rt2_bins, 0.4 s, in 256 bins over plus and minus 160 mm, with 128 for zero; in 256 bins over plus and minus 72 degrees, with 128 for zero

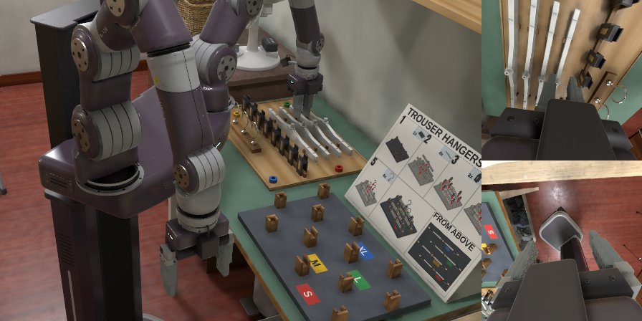R 310 -277 212, 0 0 -100, -52 -85 0, 94. L 168 570 117, 0 0 -100, -56 -83 0, 23. Base. Camera 693 -936 931, -36 76 -53, 89 46 6

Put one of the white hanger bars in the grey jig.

0 128 129 128 128 128 128 0 121 135 96 128 129 121 192 128 128 128
